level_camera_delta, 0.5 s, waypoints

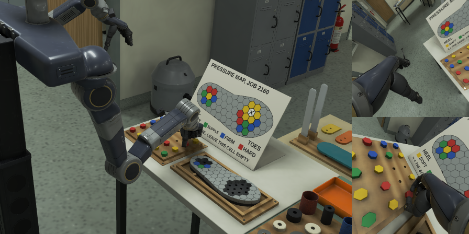R 97 969 1504, 0 100 0, 25 0 97, 8, tips 18 30 107, 18 62 108, 7 44 67, -9 41 60, -21 41 54. L -191 676 1751, 0 100 0, -76 0 -64, 96, tips 15 12 123, 21 -106 124, 4 -106 125, -13 -107 122, -28 -104 102. Base. Camera 1846, 3 49 87, 100 -6 0

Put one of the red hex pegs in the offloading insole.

R515470475500503501492t500512494i502487493m500501497r499502496l500501498 L500500500500500500500 B500500500
